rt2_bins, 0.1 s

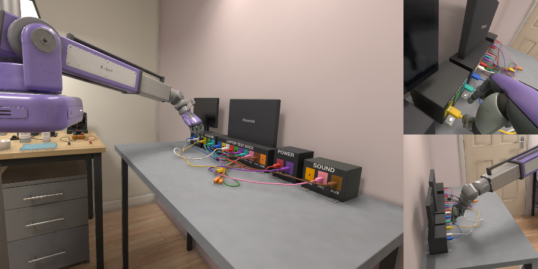R 664 334 83, 32 15 -93, 28 -96 -6, 3, tips 12 34 122, 17 71 123, 7 32 71, -8 29 65, -17 31 57. Base. Camera 285 -716 248, 35 93 -14, 94 -34 5

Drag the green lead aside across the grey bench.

0 127 113 129 128 129 141 239 128 128 128 128 127 128 128 128 127 128 128 128 128 128 131 128 128 128
